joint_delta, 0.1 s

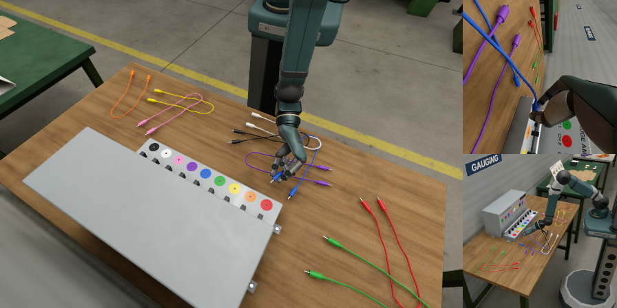R joints -17 51 120 -54 -56, 612 150 894, 67 -31 -67, 51 85 12, 1, tips 15 35 124, 16 59 126, 7 44 65. Torso joints 709. Camera 929 135 1447, -51 -20 -83, -35 94 -1

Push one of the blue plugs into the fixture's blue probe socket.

R515461513529576499t501507498i501493497m500500500
